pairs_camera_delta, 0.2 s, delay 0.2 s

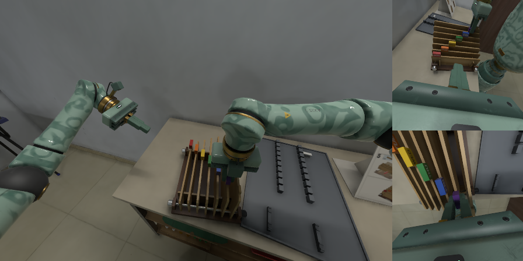R 94 137 401, 0 74 67, 99 9 -10, 12. L -174 -5 472, 82 55 13, -31 63 -71, 0. Base. Head 0 42. Camera 1321, 0 -74 -67

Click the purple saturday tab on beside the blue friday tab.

R: position x=+0 y=-2 z=-2 rotation rx=-0.4 ry=+0.0 rz=-0.1 grip=-12 | L: position x=+0 y=+0 z=+0 | base forward=+0 left=+0 turn_left=+0.0 | head pan=+0.0 tilt=+0.1
